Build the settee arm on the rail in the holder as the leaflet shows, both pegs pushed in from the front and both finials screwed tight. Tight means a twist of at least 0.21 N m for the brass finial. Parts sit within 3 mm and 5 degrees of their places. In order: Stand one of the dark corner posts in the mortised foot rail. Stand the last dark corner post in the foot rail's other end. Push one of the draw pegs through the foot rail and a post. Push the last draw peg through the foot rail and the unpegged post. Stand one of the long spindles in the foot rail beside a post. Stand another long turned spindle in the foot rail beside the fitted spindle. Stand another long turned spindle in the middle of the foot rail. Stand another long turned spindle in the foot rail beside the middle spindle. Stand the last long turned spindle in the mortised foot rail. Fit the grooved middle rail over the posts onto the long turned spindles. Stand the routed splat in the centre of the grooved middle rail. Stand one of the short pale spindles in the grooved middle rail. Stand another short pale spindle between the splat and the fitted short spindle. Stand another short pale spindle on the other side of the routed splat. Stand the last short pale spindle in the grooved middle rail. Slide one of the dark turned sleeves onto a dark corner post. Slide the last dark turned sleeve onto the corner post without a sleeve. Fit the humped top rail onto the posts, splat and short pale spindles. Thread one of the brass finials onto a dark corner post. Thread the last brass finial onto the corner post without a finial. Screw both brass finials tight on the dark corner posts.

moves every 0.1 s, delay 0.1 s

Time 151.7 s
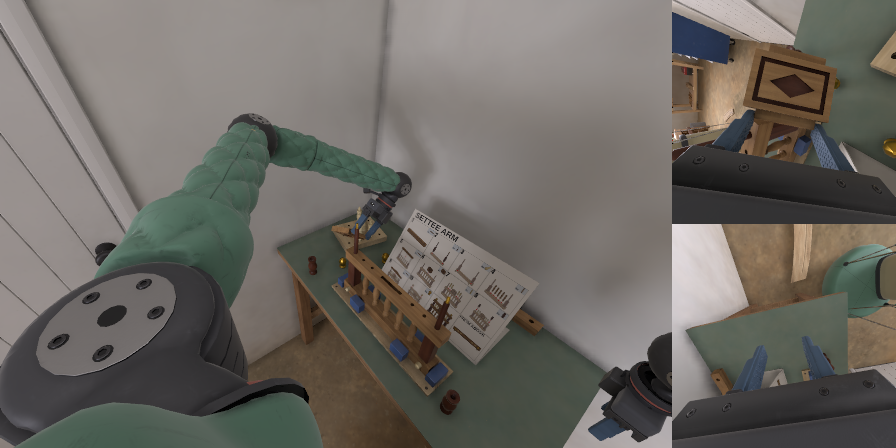C538 R621651293500600500418500443050e677552188 L522657434440572465560569540079e449560408

L524470467476521493500e527495502
L524470467475521493500e532487502
L524470468475520492500e532487502
Re500501505 L524469468475520492500e533484500
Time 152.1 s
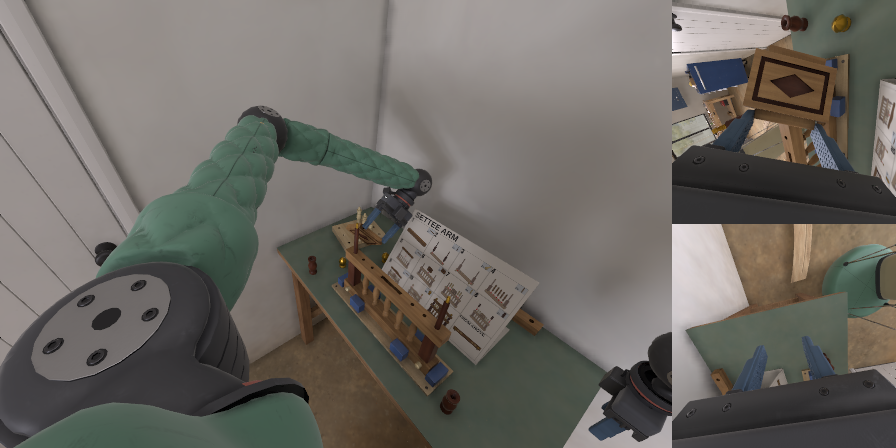C538 R621650293500600500418500443050e677552188 L532645421436565460573568494079e455556409

L523470468475519491500e532488500
L523470468475518491500e531489499
L520473467474517491500e531486498
L517473465473517491500e533483498
